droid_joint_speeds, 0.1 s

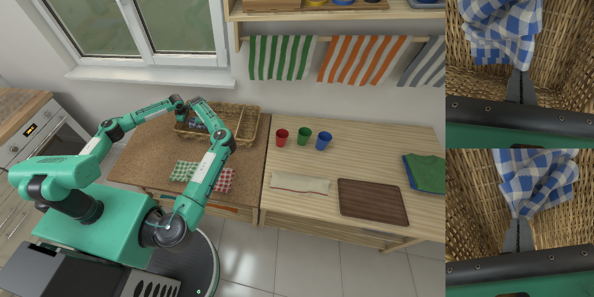R joints 91 12 -103 56 92 -73 -46, 786 -84 73, 15 1 -99, 99 0 15, 2. L joints 85 8 -89 52 80 -80 -45, 784 41 73, 15 0 -99, -99 0 -15, 2. Torso joints 541. Base. Camera -34 -526 1038, 55 23 -80, 25 -96 -11

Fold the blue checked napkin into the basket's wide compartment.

[-0.06, 0.06, 0.00, 0.16, 0.04, -0.11, 0.08, 0.97, -0.10, 0.11, 0.05, 0.22, 0.06, -0.11, 0.09, 0.97, 0.001, 0.000, 0.000, 0.00]
